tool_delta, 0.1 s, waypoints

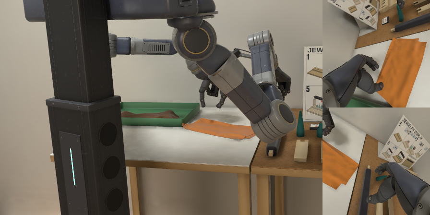R 343 374 1493, -3 100 -5, 63 6 77, 80, tips 15 -1 125, 24 94 125, 6 94 125, -10 40 66, -21 39 60. L 163 418 1717, -13 99 -8, -97 -14 -18, 45, tips 15 -17 124, 24 -77 126, 7 -77 126, -10 -40 66, -21 -39 59. Base. Camera 1281, -2 24 97, 100 7 0

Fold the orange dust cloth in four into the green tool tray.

R481484498498500500499t500500500i500500500m500500500r500500500l501499500 L507499500501499510499t500500500i500500500m500500500r500500500l501500499 B500500500
